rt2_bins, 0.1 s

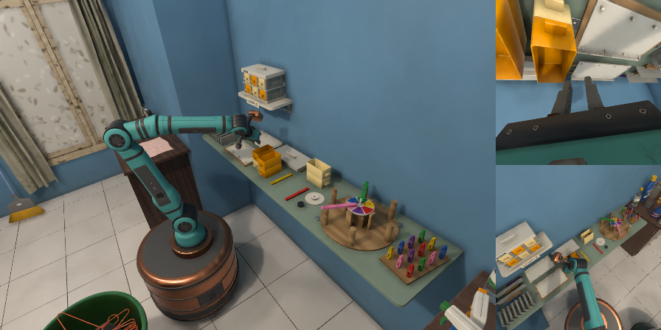R 465 263 996, 20 61 -77, -95 31 0, 23. Base. Camera 754 -1035 1718, -22 81 -55, 98 19 -11

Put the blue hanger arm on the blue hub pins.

0 113 142 126 128 128 128 201 128 128 128
